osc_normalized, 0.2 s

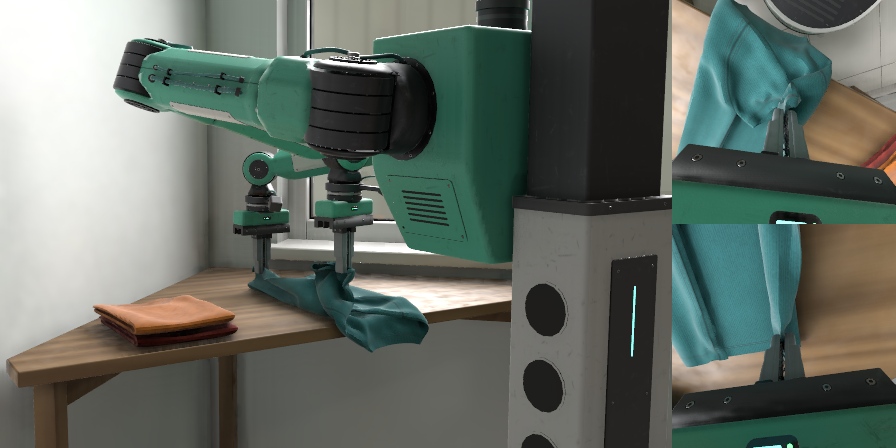R 705 33 51, 0 0 -100, 1 100 0, 3. L 421 19 94, 0 1 -100, -24 97 1, 3. Base. Camera -809 863 347, 82 -55 -12, -56 -83 1

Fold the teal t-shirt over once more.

[0.004, -0.038, -0.021, 0.000, 0.000, 0.000, 0.98, 0.001, -0.108, -0.051, 0.004, 0.003, 0.160, 0.98, 0.000, 0.000, 0.000]
